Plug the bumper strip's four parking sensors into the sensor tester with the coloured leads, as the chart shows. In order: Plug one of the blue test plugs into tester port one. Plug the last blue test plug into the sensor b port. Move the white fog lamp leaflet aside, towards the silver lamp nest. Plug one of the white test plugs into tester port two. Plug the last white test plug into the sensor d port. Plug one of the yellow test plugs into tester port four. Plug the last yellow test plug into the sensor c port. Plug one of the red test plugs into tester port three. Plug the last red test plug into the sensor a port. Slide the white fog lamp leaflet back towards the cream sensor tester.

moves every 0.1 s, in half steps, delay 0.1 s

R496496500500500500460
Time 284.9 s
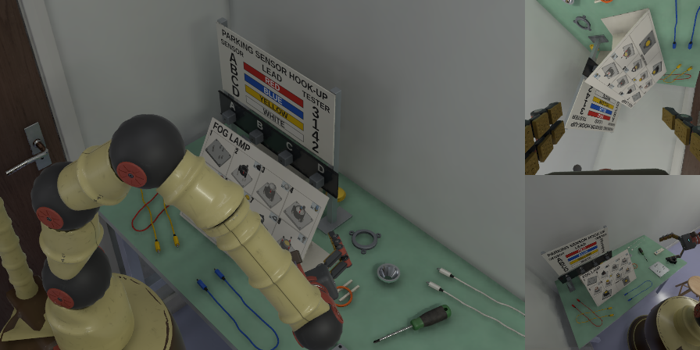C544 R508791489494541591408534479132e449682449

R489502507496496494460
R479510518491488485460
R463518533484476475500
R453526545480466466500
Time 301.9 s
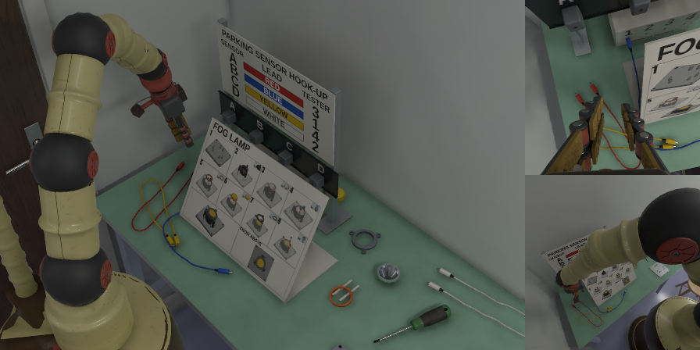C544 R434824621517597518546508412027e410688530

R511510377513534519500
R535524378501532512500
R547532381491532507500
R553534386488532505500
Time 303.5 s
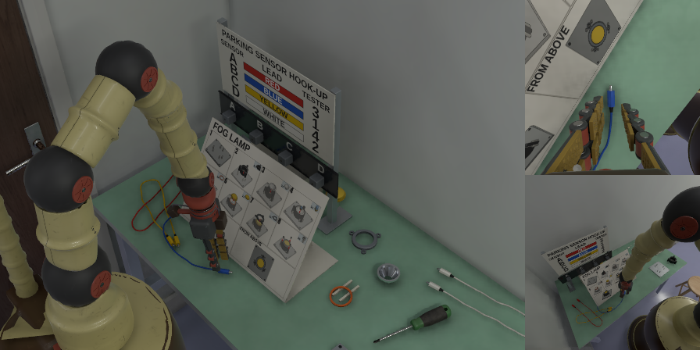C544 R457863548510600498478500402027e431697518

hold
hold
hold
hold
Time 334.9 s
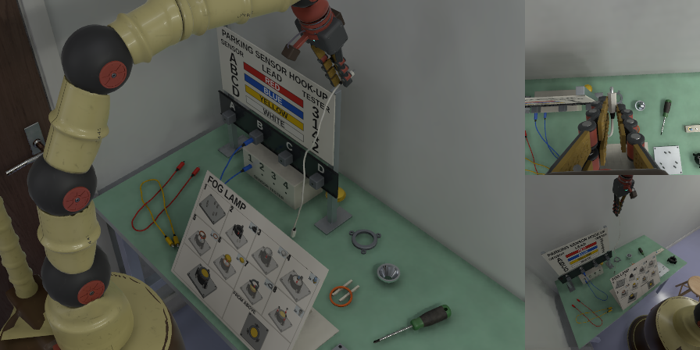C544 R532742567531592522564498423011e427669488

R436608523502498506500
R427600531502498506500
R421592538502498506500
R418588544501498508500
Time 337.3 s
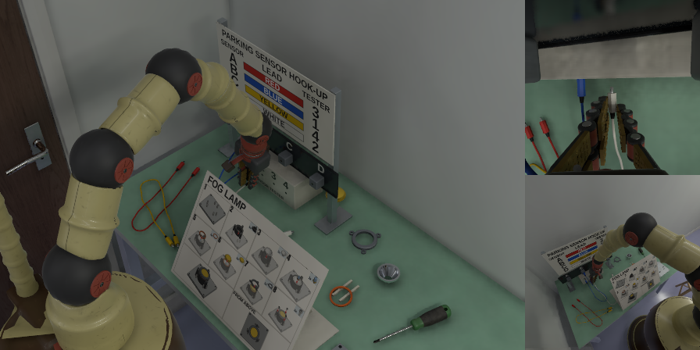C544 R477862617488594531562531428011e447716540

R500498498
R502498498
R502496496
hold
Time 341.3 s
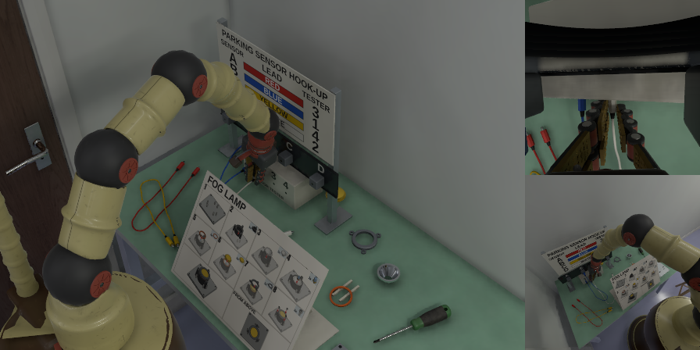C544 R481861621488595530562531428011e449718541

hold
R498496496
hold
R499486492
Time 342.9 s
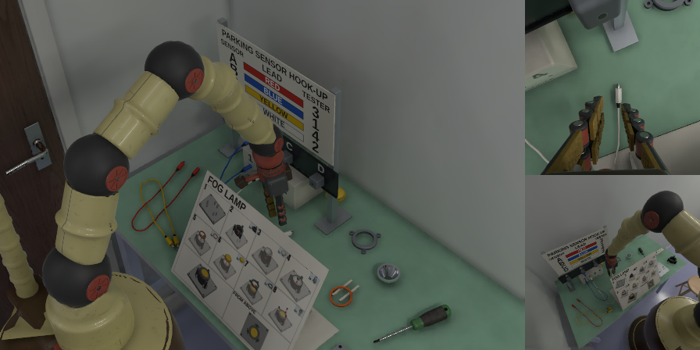C544 R498860577509599504532501405027e452706529

hold
hold
hold
R500498498
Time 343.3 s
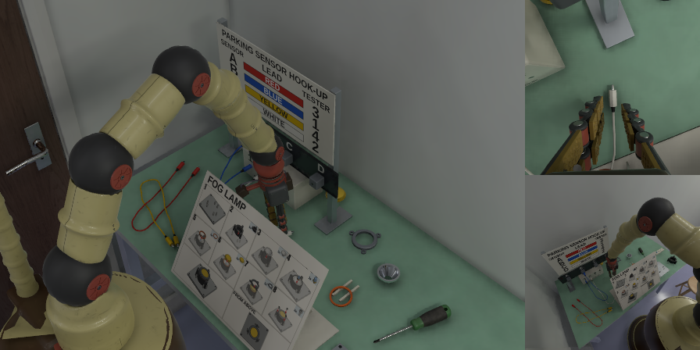C544 R498863577510599504532500405027e452707530

R500506498500502500500
R502518498500504500500
R500524496
R500524496500502500500
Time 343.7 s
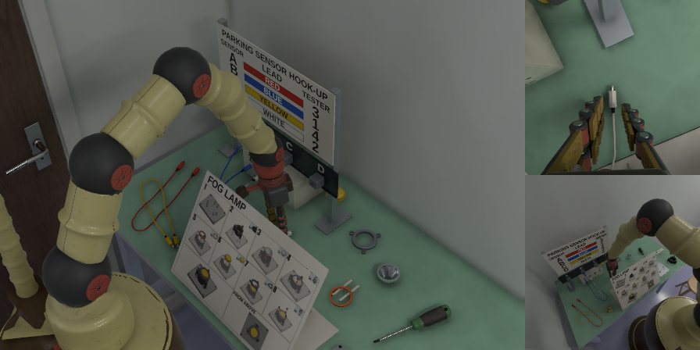C544 R498865577510599503530500405027e453709531

R500520496
R500518498
R498512498
hold
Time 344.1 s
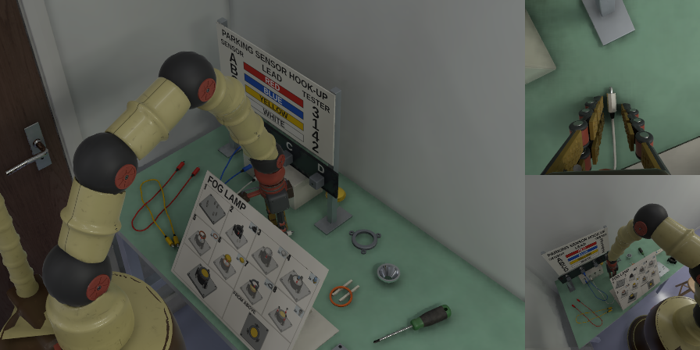C544 R498871577510599503530500405026e455713533

hold
R500502496500500500474
hold
hold
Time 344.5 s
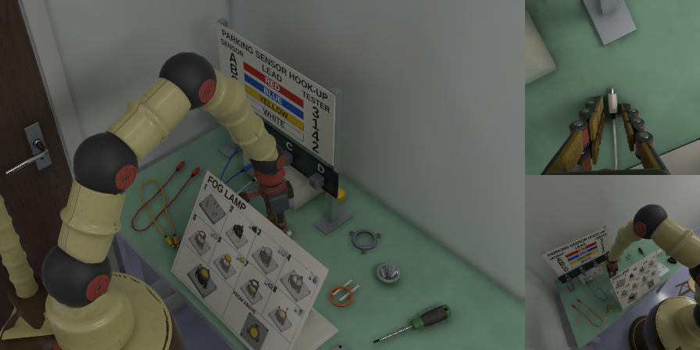C544 R498871577509600504530501405026e455713532

hold
R498502494498500498500
hold
hold
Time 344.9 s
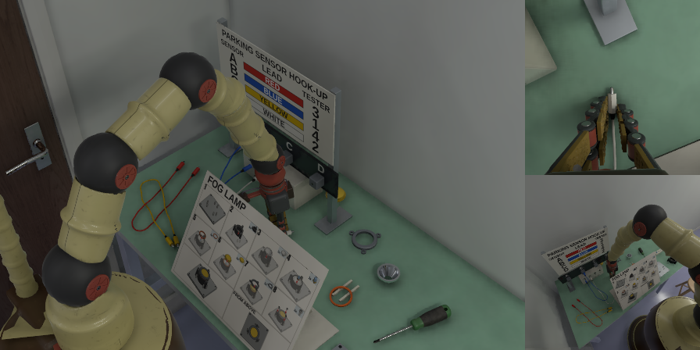C544 R498871577509599503530501404013e455713533

hold
hold
hold
hold
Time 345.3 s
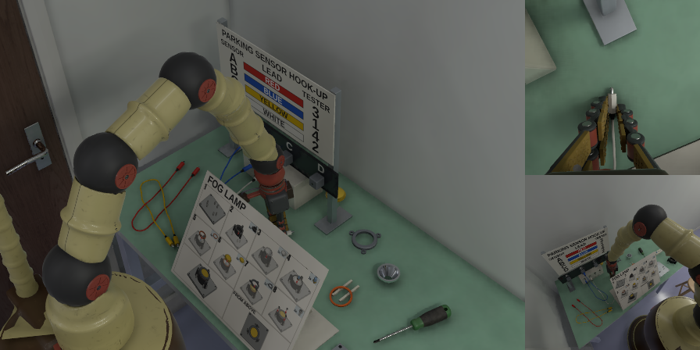C544 R498871577510599503529500404011e455713533

hold
R500478494498494500500
R500452494498490500500
R504420498500482500500
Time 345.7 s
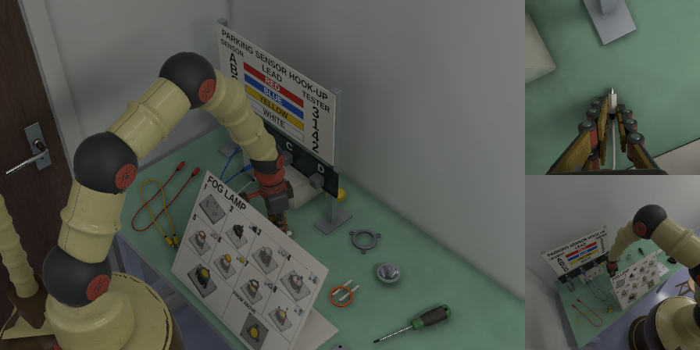C544 R498870577510599503531499405011e454712532

R506402496500476500500
R516390495498470500500
R524388496498466500500
R534400499500464502500
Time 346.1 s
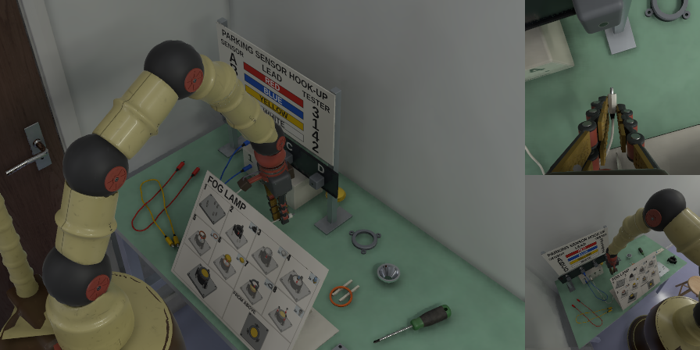C544 R500851576510599504546499411011e449700525

R542416505500468502500
R541450513500478502500
R533478517500488500500
R517496511
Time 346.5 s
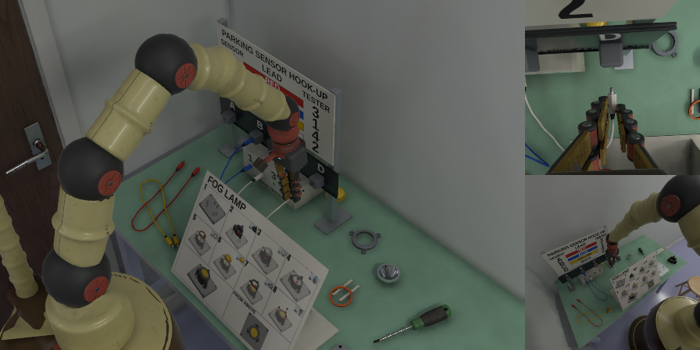C544 R508834578507600506565500424011e450694519

R506496502
hold
hold
hold
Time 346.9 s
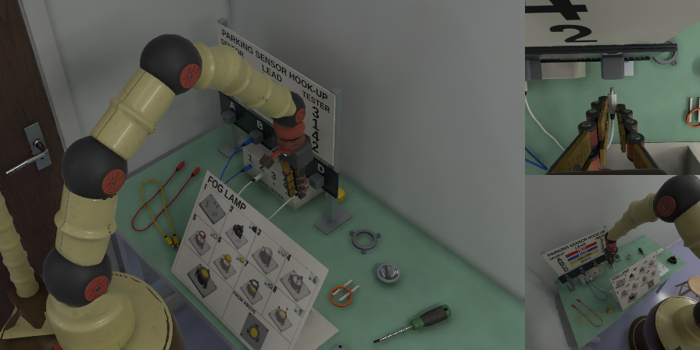C544 R509834579508599506566499425011e450694519

hold
R502496500
R506494500
R508492501
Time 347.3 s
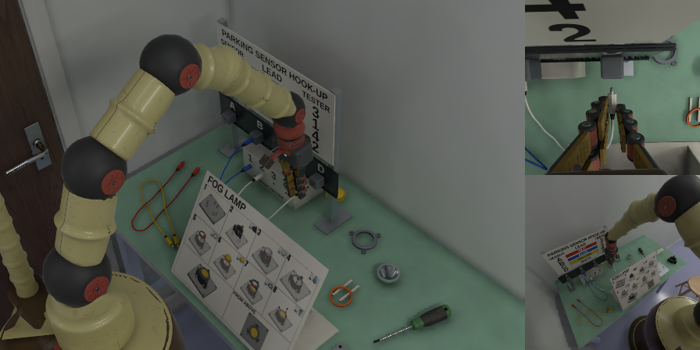C544 R510834579508599506566499425011e450694519

R508492501
R508494503
R508496505
R508496505
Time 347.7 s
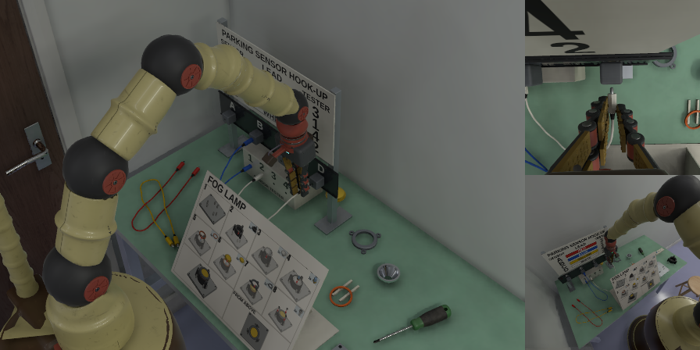C544 R512834580508599506566500425011e451695520

R508496505
R508496505
R510494505
R512494507
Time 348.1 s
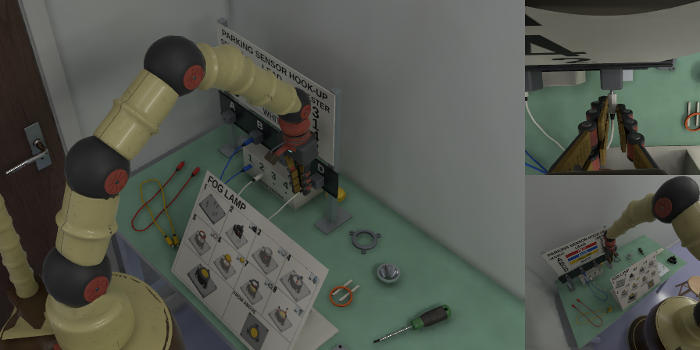C544 R513834581508600506566499425011e452696521

R513494509
R515494509
R515494511
R513494509
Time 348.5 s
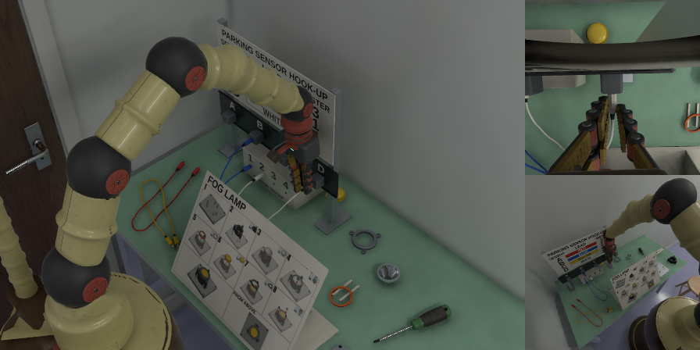C544 R514834582507600505566499425011e453697522

R515492511
R519492513
R521492516
R502498498502500498500
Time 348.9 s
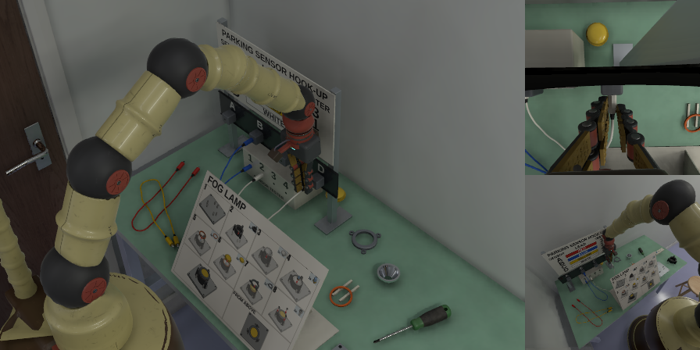C544 R514833583506600505566500425011e454698522

R500496498504500496500
hold
hold
hold
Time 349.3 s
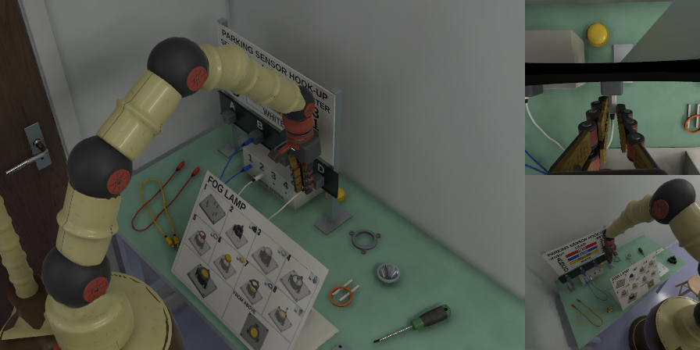C544 R514834583506600505566500425011e453697522

hold
R500494498502500496500
R498494496
hold
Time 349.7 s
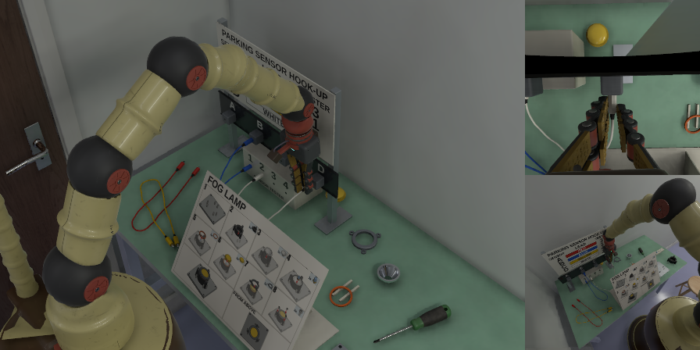C544 R514834583508600506566499425011e452697521

R498492496
hold
hold
R498496496
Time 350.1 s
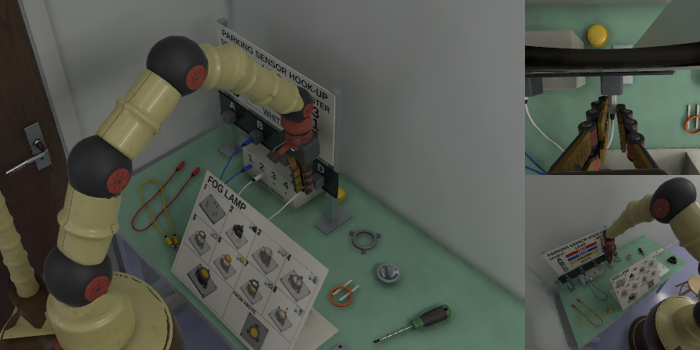C544 R514834583508600506566499425011e452696521

hold
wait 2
R498496496500500500515
hold
hold
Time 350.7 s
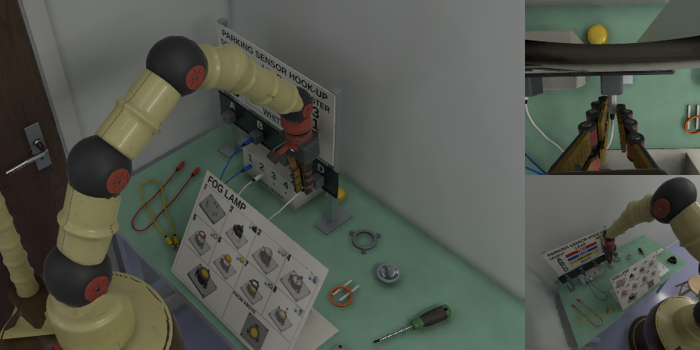C544 R514834583508599506566499425011e452696521

hold
hold
hold
R496488496
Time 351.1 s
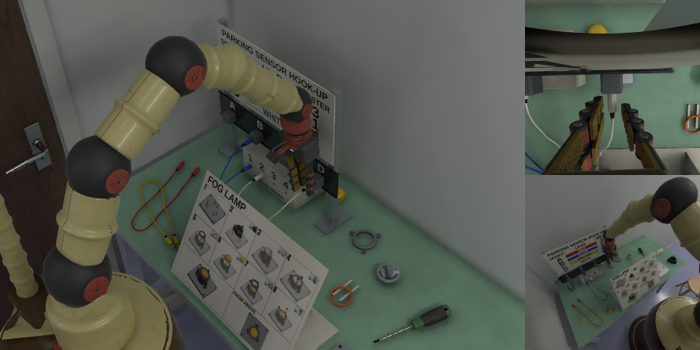C544 R514834582508599506566499425026e452696521

R489462487502500500500
R473440482506506498500
R447430482512516495500
R424440492516530495500
